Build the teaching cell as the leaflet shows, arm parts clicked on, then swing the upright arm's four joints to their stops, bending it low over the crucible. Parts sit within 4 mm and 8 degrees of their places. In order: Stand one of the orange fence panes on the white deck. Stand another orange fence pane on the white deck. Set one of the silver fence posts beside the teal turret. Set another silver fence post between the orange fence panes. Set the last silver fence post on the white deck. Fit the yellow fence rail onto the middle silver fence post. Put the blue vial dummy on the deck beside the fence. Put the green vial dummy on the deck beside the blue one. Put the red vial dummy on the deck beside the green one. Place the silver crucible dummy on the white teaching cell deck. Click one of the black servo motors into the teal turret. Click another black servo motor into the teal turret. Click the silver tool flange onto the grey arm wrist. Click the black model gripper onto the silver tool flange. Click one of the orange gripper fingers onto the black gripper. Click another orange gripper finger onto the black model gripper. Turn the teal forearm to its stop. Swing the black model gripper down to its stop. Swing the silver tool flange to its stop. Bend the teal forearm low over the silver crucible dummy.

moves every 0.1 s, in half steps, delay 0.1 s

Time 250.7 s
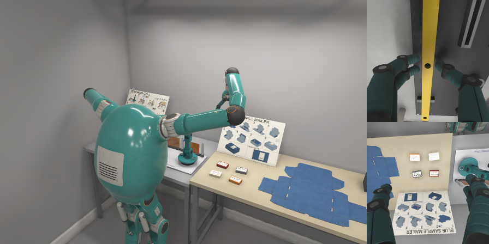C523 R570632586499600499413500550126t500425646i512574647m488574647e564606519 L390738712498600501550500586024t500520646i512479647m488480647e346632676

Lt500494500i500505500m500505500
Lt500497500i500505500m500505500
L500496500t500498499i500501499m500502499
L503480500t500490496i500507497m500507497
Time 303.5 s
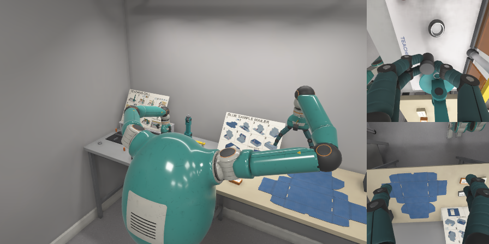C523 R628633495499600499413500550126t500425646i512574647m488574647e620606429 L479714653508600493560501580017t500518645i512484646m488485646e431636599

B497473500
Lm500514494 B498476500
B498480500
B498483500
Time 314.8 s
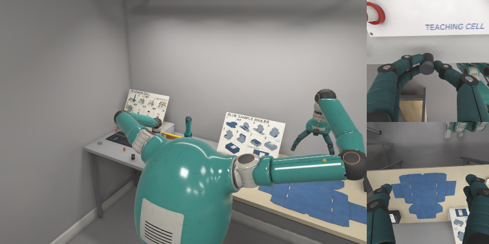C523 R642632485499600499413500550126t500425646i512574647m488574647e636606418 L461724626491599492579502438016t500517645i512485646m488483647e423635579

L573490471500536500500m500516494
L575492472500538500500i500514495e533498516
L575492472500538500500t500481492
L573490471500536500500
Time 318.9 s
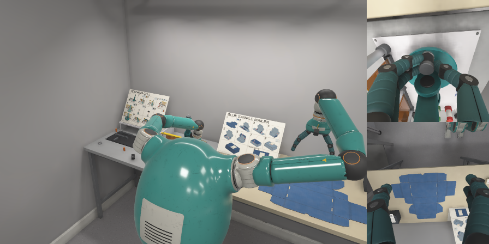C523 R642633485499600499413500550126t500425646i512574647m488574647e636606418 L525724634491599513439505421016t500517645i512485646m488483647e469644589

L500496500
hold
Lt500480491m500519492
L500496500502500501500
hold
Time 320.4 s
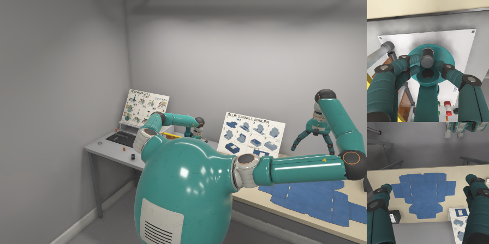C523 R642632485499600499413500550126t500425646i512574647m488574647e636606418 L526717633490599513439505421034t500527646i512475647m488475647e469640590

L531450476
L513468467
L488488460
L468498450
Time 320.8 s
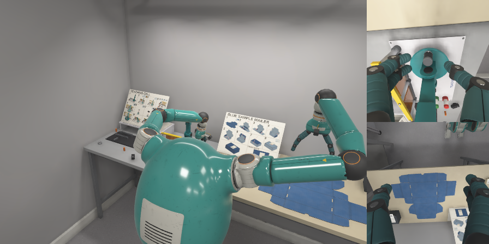C523 R642633485499600499413500550126t500425646i512574647m488574647e636606418 L530708627490599513439505421059t500538646i512463647m488462647e468635590

L463500441
L457500429
L453500423
L457500431
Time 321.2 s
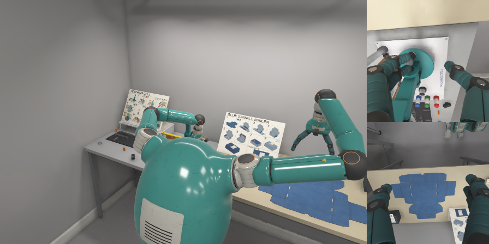C523 R642633485499600499413500550126t500425646i512574647m488574647e636606418 L522708613491599514439505421059t500539646i512462646m488462647e455633589

L466500443499500502500
L473500454e474488495
L478502463e479488494
L486500479
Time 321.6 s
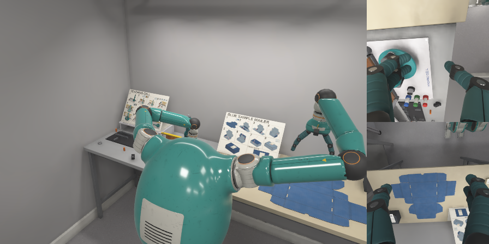C523 R642632485499600499413500550126t500425646i512574647m488574647e636606418 L515708602491599513439505421059t500539646i512462646m488462647e449631588

hold
hold
hold
hold
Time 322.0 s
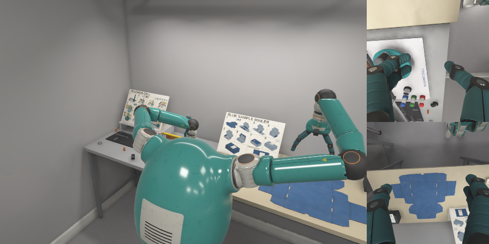C523 R642633485499600499413500550126t500425646i512574647m488574647e635606418 L514708599490599513439505421059t500539646i512462646m488462647e448631588

hold
B500501500
B501505500
B503510500
B504515500
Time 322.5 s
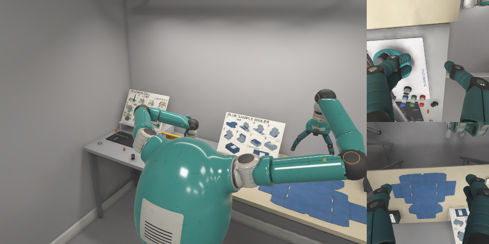C523 R642633485499600499413499550126t500425646i512574647m488574647e635606418 L513708600490599513439504421059t500539646i512462646m488462647e447631588

B505519500
B506524500
B507528501
B508531501
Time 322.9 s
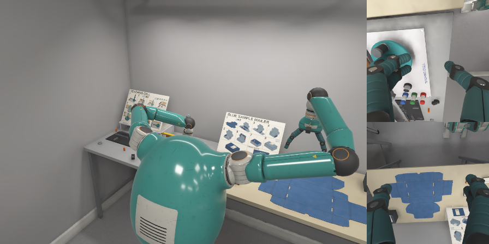C523 R635633492499600499413499550126t500425646i512574647m488574647e627606426 L506708607490599513439504421059t500539646i512462646m488462647e439631596

B509533500
B509535500
B509536501
B509537501
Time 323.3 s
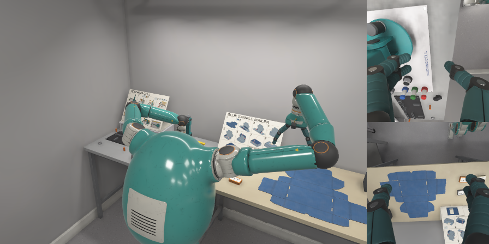C523 R625633502499600499413500550126t500425646i512574647m488574647e619606435 L497708616490599513440504420059t500539646i512462646m488462647e431631604

B510537500
B509536500
B509534500
B508532501
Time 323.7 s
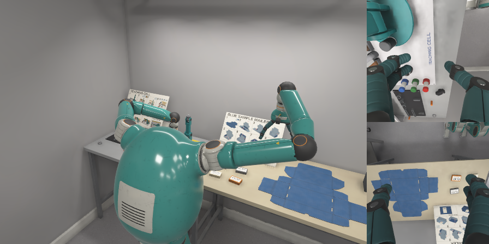C523 R612633515499600499413500550126t500425646i512574647m488574647e604606449 L483708629490599513440504420059t500539646i512462646m488462647e416631618

B507529501
B506525500
B506521500
B505517500
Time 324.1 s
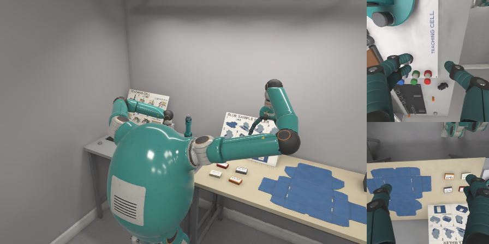C523 R603632523499600499413500550126t500425646i512574647m488574647e598606456 L475708637490599513440504420059t500539646i512462646m488462647e409631625

B503512500
B501506500
B501503500
B502504500
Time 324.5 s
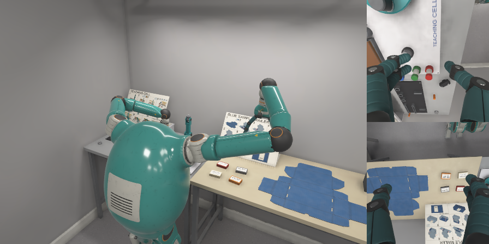C523 R599632527499600499413500550126t500425646i512574647m488574647e594606460 L471709641490599513440504420059t500539646i512462646m488462647e405631629

B505508500
B507514500
B510519500
B512524500
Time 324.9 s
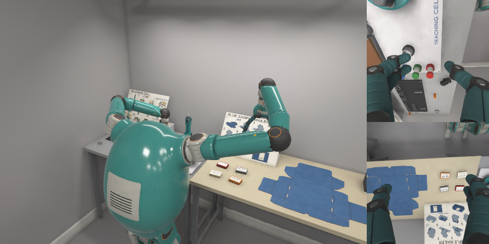C523 R598633530499600500413499550126t500425646i512574647m488574647e592606463 L469708643490599513440505420059t500539646i512462646m488462647e403631632

B514527500
B516531500
B518533500
B519535500
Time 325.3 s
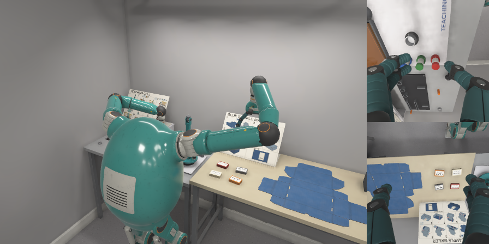C523 R590633542499600499413499550126t500425646i512574647m488574647e582606477 L461708656490599513440505420059t500539646i512462646m488462647e394631646

B519536501
B519537501
B519537500
B519536500
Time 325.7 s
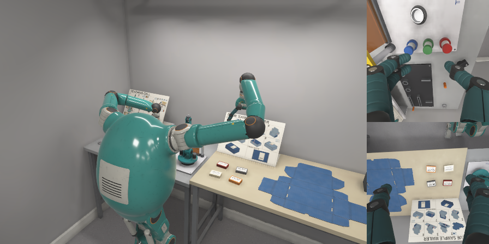C523 R580633558499600499413500549126t500425646i512574647m488574647e573606492 L451708671490599513440504420059t500539646i512462646m488462647e384631661

B518534500
B517532500
B515529500
B513525500
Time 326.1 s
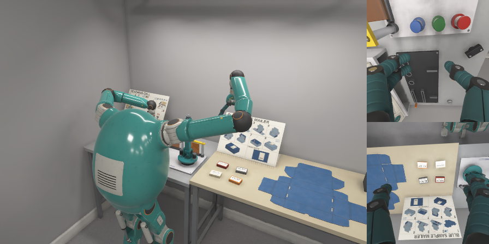C523 R572633570499600499413500549126t500425646i512574647m488574647e566606503 L443708684490599513440504420059t500539646i512462646m488462647e377631672

B511521500
B509517500
B506512500
B504507500
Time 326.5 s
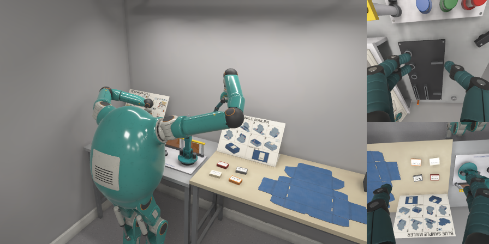C523 R566632579499600499413500549126t500425646i512574647m488574647e560606512 L437708693490599513440504420059t500539646i512462646m488462647e372631681

hold
hold
hold
hold
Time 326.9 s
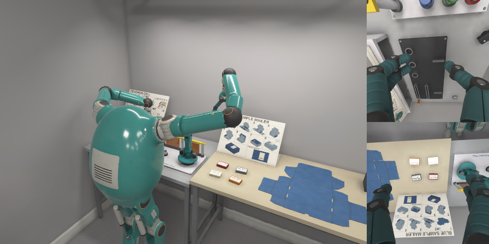C523 R565633581499600499413500549126t500425646i512574647m488574647e559606514 L436708694490599513440504420059t500539646i512462646m488462647e371631683

hold
hold
hold
L479502504500494500500
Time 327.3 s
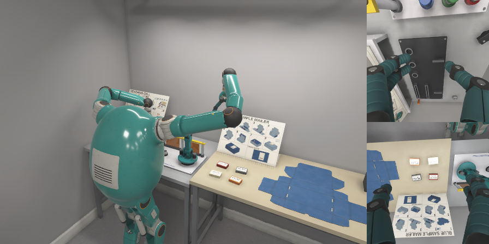C523 R565633581499600499413500549126t500425646i512574647m488574647e559606514 L436708694490599513440504420059t500539646i512462646m488462647e371631683

L457506507498488499500
L437508512497484498500
L427510516497482498500
L410512519497478498500
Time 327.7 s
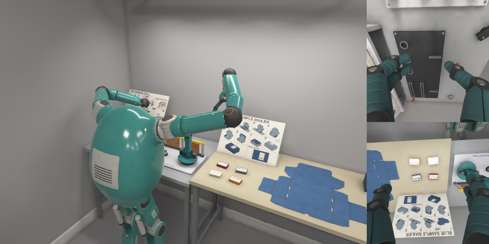C523 R565633581499600499413500549126t500425646i512574647m488574647e559606514 L428709696490599511446504416059t500539646i512462646m488462647e363630681

L397514519497474498500
L391514520497472498500
L390516521498472496500
L392516522498472496500
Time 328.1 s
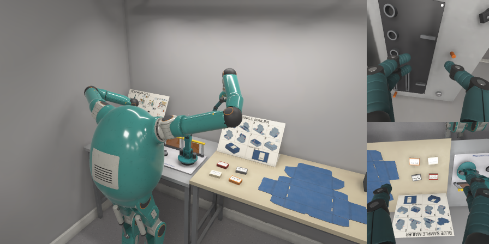C523 R565632581499600499413500549126t500425646i512574647m488574647e559606514 L404713700491599507465503406059t500539646i512462646m488462647e343627671

L392516522498472496500
L392514522498472496500
L390514521498472496500
L390514521498472496500
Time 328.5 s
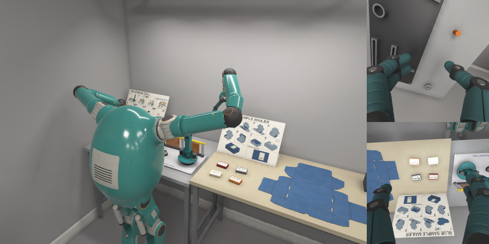C523 R565633581499600499413500549126t500425646i512574647m488574647e559606514 L383715704493600504483503402059t500539646i512462646m488462647e333624663

L390516521498472496500
L392516522498472496500
L394516522498472496500
L400518521499474494500
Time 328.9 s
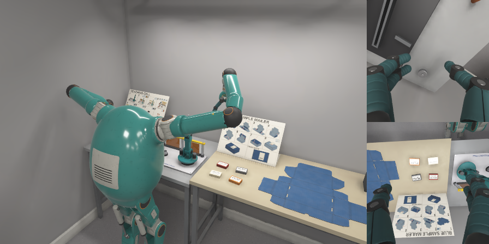C523 R565633581499600499413500549126t500425646i512574647m488574647e559606514 L356719709496600501506501400059t500539646i512462646m488462647e326620654

L411522517501476496500
L430526512501480498500
L453530509501486498500
L475534506498492499500e507512513
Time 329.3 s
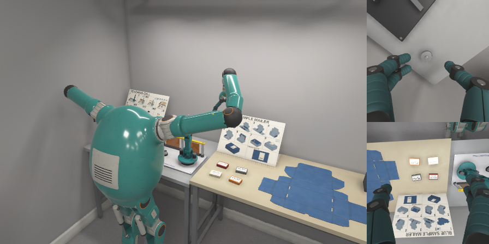C523 R565632581499600499413500549126t500425646i512574647m488574647e559606514 L339724711498600500523501403059t500539646i512462646m488462647e325622654

L490532503500496500500
L499518502
hold
L500500500
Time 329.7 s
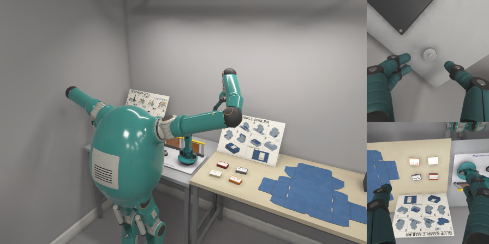C523 R565633581499600499413500549126t500425646i512574647m488574647e559606514 L336729712499600500525501403059t500539646i512462646m488462647e326623655

hold
L501502498t500496500i500504500m500504500
L502510494498498499500t500495500i500505500m500505500
L500522490t500495500i500505500m500505500
L501534493t500495500i500505500m500505500
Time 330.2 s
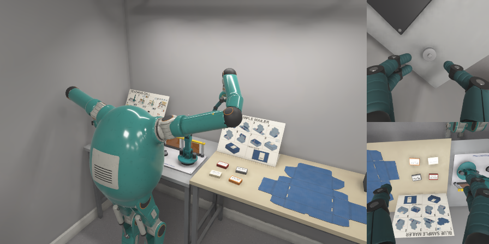C523 R565633581499600499413500549126t500425646i512574647m488574647e559606514 L336731711499600500526500403053t500535646i512465647m488465647e326624656

L501542498t500495500i500505500m500505500
L500542500t500495500i500505500m500506500
L500538500t500494500i500505500m500506500
L498528499t500494500i500505500m500506500
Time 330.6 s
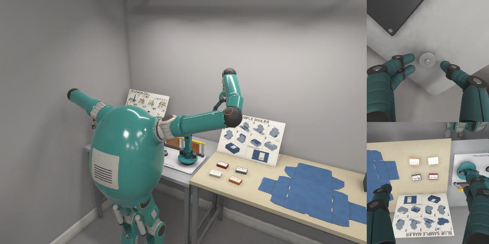C523 R565633581499600499413500549126t500425646i512574647m488574647e559606514 L336738711499600500526500403043t500530646i512470647m488470647e327628658

L500518500t500494500i500505500m500506500
Lt500494500i500505500m500506500
L501504498t500494500i500505500m500506500
Lt500494500i500505500m500506500
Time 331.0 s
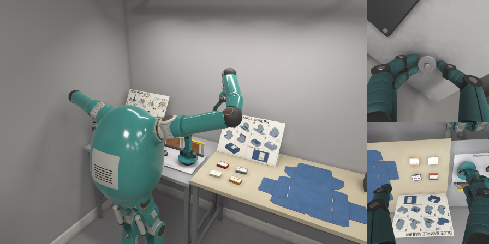C523 R565632581499600499413500549126t500425646i512574647m488574647e559606514 L336742711499600500526500403030t500524646i512476647m488477647e328631659

Lt500498500i500501500m500501500
Lt500493497i500505498m500506498
Lt500487495i500509497m500511497
L501500498t500483493i500513496m500514495
L502482497498496499500
L508462496498492499500t500484494m500514496
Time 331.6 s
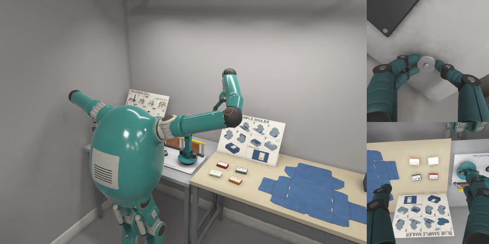C523 R565633581499600499413500549126t500425646i512574647m488574647e559606514 L336742710499600500526500403025t500520645i512478646m488478647e328630659

L525448491500486500500
L543446483500480500500
L565444475500472500500
L580444468497468500500
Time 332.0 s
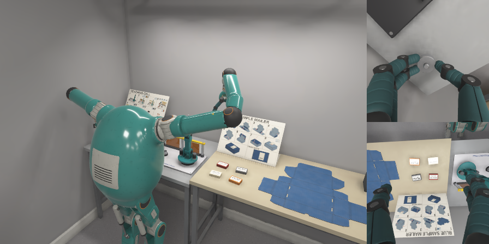C523 R565632581499600499413500549126t500425646i512574647m488574647e559606514 L343731708499600500538500408025t500520645i512478646m488478647e325622655

L588448465497466500500
L589450463500466500500
L591450461500464500500
L591452464498464499500
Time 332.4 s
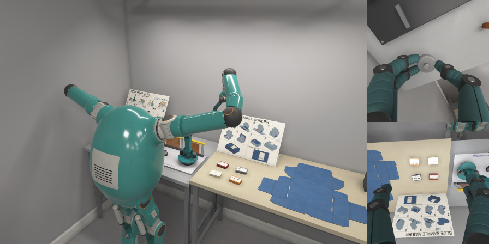C523 R565633581499600499413500549126t500425646i512574647m488574647e559606514 L363720700499600500560501420025t500520645i512478646m488478647e325618653

L591452464497466500500
L591452464497466500500
L589452463498464499500
L591452461500464500500e528496529
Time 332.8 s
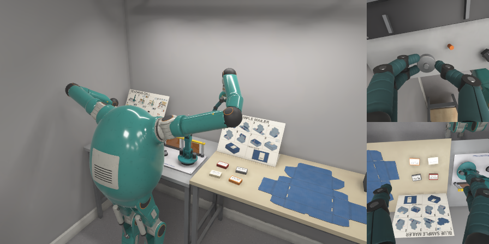C523 R565633581499600499413500549126t500425646i512574647m488574647e559606514 L383709693500600500579500438025t500520645i512478646m488478647e328618656

L589452463500466500500
L591450464500466500500
L589452463497464500500
L591452464498464499500
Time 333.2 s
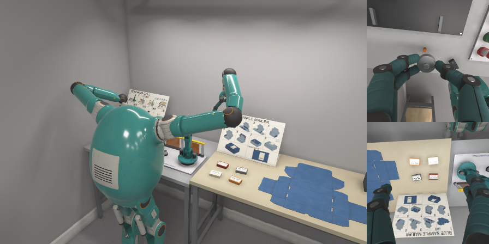C523 R565633581499600499413500549126t500425646i512574647m488574647e559606514 L403699685500600500592500460025t500520645i512478646m488478647e336618664

L591452464498466499500
L591452464500466500500
L591452464500466500500
L589452463500464500500e583488539
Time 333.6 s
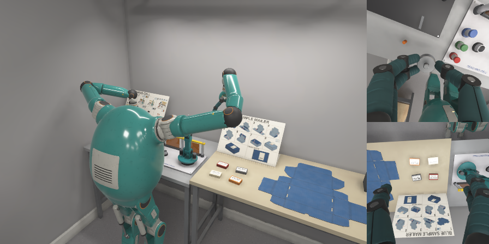C523 R565632581499600499413500549126t500425646i512574647m488574647e559606514 L420690679501600500598499482025t500520645i512478646m488478647e347619672

L589452463500464500500e590482534
L591452464500466500500e595480528
L591450464498466499500
L591452464498466499500
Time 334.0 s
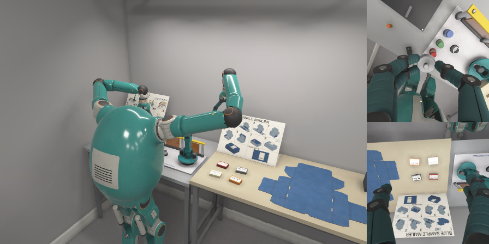C523 R565632581499600499413500549126t500425646i512574647m488574647e559606514 L443678670501600501599499511025t500520645i512478646m488478647e371614680

L591454464500466500500
L591452464500466500500
L592452463500464500500
L592452463500464500500
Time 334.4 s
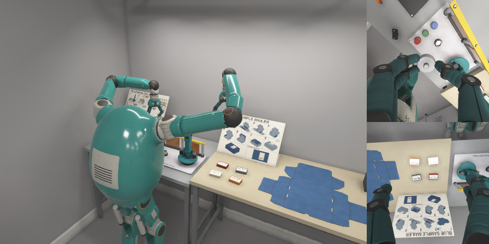C523 R565633581499600499413500549126t500425646i512574647m488574647e559606514 L460669663501600501594499533025t500520645i512478646m488478647e387610681

L592452463501466498500
L591452464500466500500e593462465
L591452464500466500500
L591452464501466498500
